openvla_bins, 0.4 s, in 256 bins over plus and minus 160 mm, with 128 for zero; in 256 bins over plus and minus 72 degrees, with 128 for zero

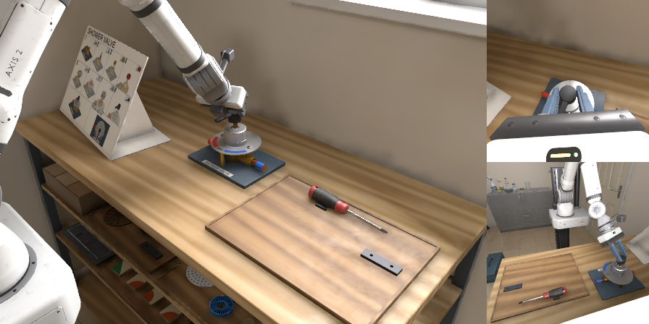R -24 -131 1143, 27 23 93, 93 17 -32, 33. Base. Camera 639, -1 -85 -52

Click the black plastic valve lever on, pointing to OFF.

128 132 131 128 129 129 1 128 128 128
